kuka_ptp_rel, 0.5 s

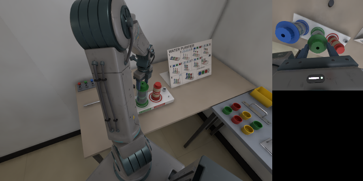R joints 22 18 -43 122 17 46 107, 260 -345 1066, 1 0 -100, -6 -100 0, 62. Torso joints 601. Base. Head -52 49. Camera -29 88 1609, 40 -52 -75, -79 -61 0

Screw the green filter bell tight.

PTP_REL {A1 10.42, A2 -2.29, A3 12.01, A4 0.18, A5 -4.89, A6 -0.95, A7 -55.38}
